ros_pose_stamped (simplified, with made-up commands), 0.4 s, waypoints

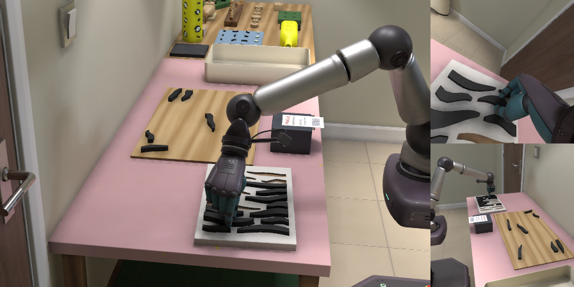R 535 382 33, 3 0 -100, 17 99 1, 8, tips 15 30 125, 16 61 126, 7 45 63, -10 43 56, -22 42 51. Base. Camera 428 1575 774, 11 -90 -42, -99 -13 2
pose: {position: {x: 0.5346, y: 0.3818, z: 0.0333}, orientation: {x: 0.086, y: 0.996, z: 0.001, w: 0.015}}
gripper: {position: 0.0083}
thumb: {thumb_x: 0.0153, thumb_y: 0.0295, thumb_z: 0.1245}
index: {index_x: 0.0160, index_y: 0.0608, index_z: 0.1257}
middle: {middle_x: 0.0069, middle_y: 0.0449, middle_z: 0.0627}
ring: {ring_x: -0.0102, ring_y: 0.0426, ring_z: 0.0556}
little: {little_x: -0.0218, little_y: 0.0416, little_z: 0.0511}
base: {forward: 0.0000, left: 0.0000, turn_left: 0.000}

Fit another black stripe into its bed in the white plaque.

pose: {position: {x: 0.5343, y: 0.3818, z: 0.0412}, orientation: {x: 0.086, y: 0.996, z: 0.001, w: 0.014}}
gripper: {position: 0.0149}
thumb: {thumb_x: 0.0153, thumb_y: 0.0256, thumb_z: 0.1245}
index: {index_x: 0.0150, index_y: 0.0648, index_z: 0.1258}
middle: {middle_x: 0.0069, middle_y: 0.0449, middle_z: 0.0630}
ring: {ring_x: -0.0105, ring_y: 0.0421, ring_z: 0.0560}
little: {little_x: -0.0213, little_y: 0.0414, little_z: 0.0514}
